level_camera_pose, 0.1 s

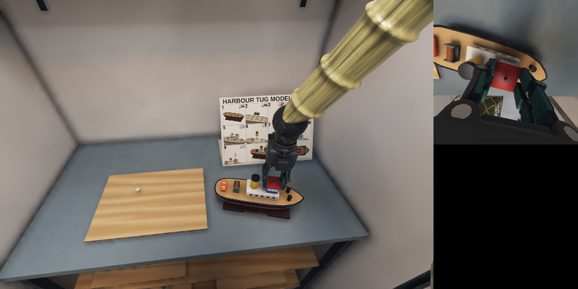R 189 515 425, 1 100 0, 99 -1 -16, 43. Camera 660, 0 65 76, 100 0 0
R547629356501600500599499484043

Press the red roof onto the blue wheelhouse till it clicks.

R547629356501600500599499484053
